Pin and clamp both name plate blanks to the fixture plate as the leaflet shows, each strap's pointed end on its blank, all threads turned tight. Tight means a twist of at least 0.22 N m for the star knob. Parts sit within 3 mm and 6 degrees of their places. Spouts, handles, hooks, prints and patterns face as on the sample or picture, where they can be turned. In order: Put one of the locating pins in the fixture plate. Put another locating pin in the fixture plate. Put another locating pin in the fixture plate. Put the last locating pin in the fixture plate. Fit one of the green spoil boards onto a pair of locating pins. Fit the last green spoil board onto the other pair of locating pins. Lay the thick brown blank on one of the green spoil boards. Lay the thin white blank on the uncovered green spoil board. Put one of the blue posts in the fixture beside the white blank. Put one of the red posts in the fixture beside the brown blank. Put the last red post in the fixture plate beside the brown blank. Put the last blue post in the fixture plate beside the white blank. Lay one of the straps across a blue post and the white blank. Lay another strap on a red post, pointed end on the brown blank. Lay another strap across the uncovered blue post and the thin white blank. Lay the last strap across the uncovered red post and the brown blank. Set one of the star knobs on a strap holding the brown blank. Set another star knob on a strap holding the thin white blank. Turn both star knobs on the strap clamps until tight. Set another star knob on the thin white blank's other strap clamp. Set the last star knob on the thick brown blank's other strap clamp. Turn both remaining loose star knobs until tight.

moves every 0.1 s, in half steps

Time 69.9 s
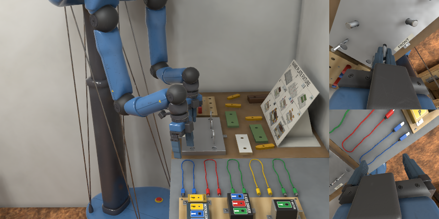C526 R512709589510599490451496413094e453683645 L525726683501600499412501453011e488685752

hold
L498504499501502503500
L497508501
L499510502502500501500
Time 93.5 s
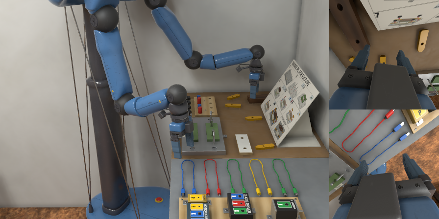C526 R512709589510599490451496413094e453683645 L613722747500600500468500405074e531673752

L565498579500464500500
L563498573502466501500
L557500567503468499500
L542512550501474498500
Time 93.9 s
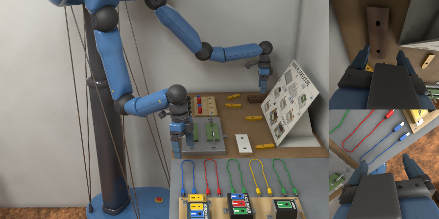C526 R512709589510599490451496413094e453683645 L626723763500600500492500400074e545664758

L528526533501480498500
L515532517501486498500
L504530506501490498500
L500518500500494500500
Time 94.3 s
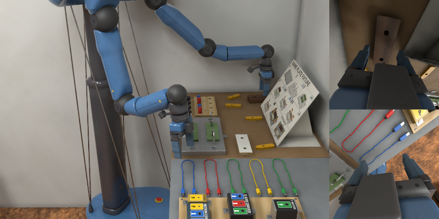C526 R512709589510599490451496413094e453683645 L628729766500600500503500400074e549660760

hold
hold
hold
L497508501
L497520503
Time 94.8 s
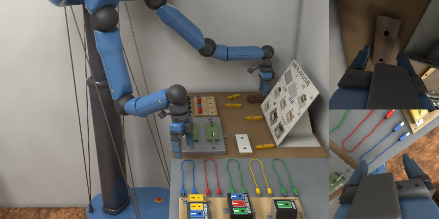C526 R512709589510599490451496413094e453683645 L628730766500600500503500400074e549660760

L497534503
L497540501
L500532500
L500520500
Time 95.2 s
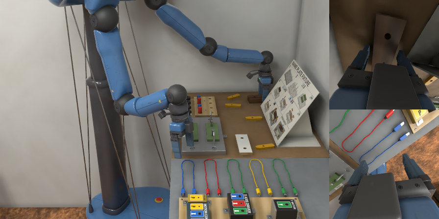C526 R512709589510599490451496413094e453683645 L628738766500600500503500400074e551658760

hold
hold
L500500500500500500469
hold
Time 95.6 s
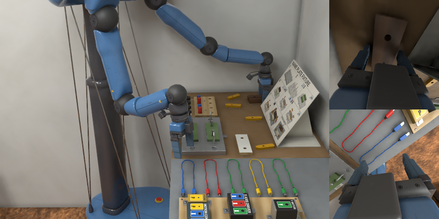C526 R512709589510599490451496413094e453683645 L628739766500600500503500400074e551658760

hold
L500500500
hold
hold
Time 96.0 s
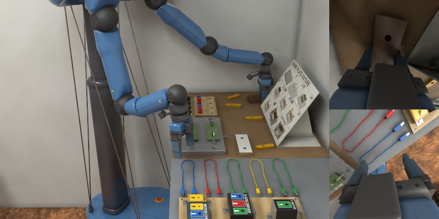C526 R512709589510599490451496413094e453683645 L628739766500600500503500400055e551658760

hold
hold
L500486500500502500500
L498468499500506500500
L497440497500514500500
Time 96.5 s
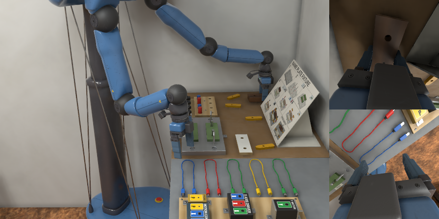C526 R512710589510599490451496413094e453683645 L628736766500600500501500400055e550659760

L494414493500522500500
L489398489500528500500
L486394486500530500500
L486394481500532500500
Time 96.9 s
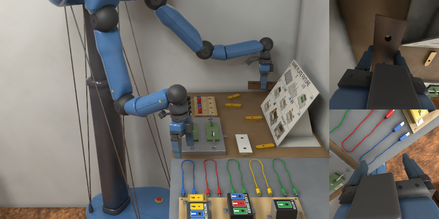C526 R512709589510599490451496413094e453683645 L626716764501600500481500402055e546663759

L483396478500532500500
L477416471500528496500
L469440459500524489500
L456468443501526483500
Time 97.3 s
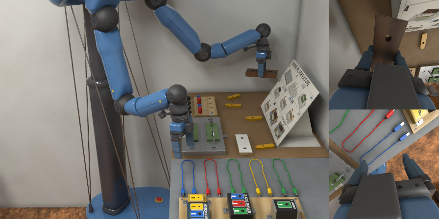C526 R513710589510599490451496413094e453683645 L621698758505600500461502408055e542666756

L445488430501528481500
L438504420501530487500
L435510417499530491500
L433514416500532494500
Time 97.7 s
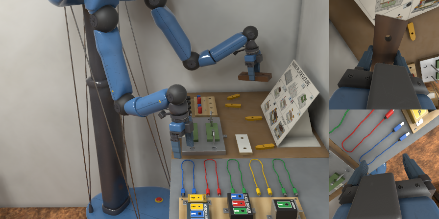C526 R512709589510599490451496413094e453683645 L608697741516599498442508419055e527675750

L433516416500532496500
L431516415501530498500
L430514417500530500500
L430512417499532502500
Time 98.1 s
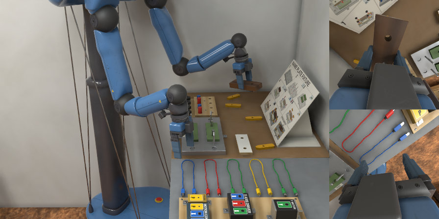C526 R512709589510599490451496413094e453683645 L593701722518598495425510435055e515680746

L431514415499532502500
L431514415501532503500
L428514416501532503500
L428514416501530503500
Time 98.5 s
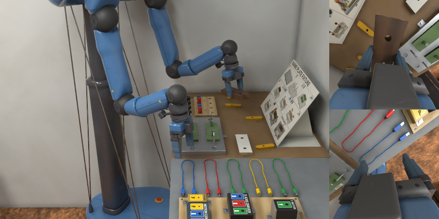C526 R512709589510599490451496413094e453683645 L577704704515599492411510455055e507682744

L430514417502530505500
L430514417502532505500
L428514416502532505500
L429518419506532507500
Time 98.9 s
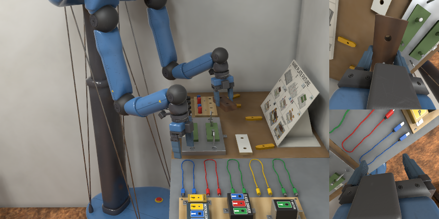C526 R512709589510599490451496413094e453683645 L562707686510599491403508478055e503683740

L432526422508530508500
L443540438511528511500
L456550454513524512500
L476544475508518508500
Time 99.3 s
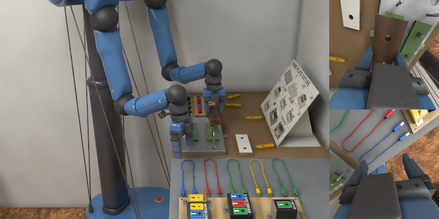C526 R512709589510599490451496413094e453683645 L549716672501600498400501499055e503681734

L492534492503510503500
L500516500
hold
L500498500
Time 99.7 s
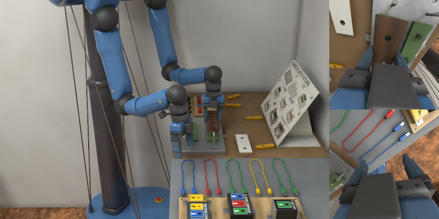C526 R512709589510599490451496413094e453683645 L548721671500600500400500504055e502681733

hold
L500500500
L500502500501502498500
L500506500
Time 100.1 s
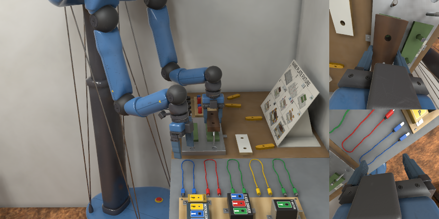C526 R512710589510599490451496413094e453683645 L548721670501600500400501505055e502681733

L499510502
L499510502
L500508500
L500508500
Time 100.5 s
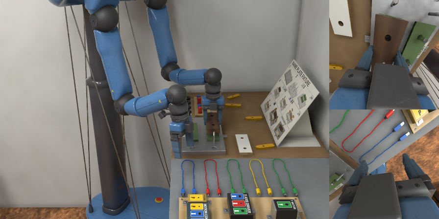C526 R512709589510599490451496413094e453683645 L548724670501600500400501505055e502682734

L500510500
L500510500
L500508500
L500508500
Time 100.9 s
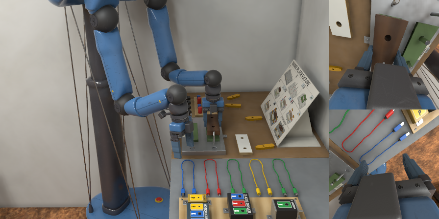C526 R512709589510599490451496413094e453683645 L548726670501600500400501505055e502682734

L499510502
L500510500
L500508500
L498508499
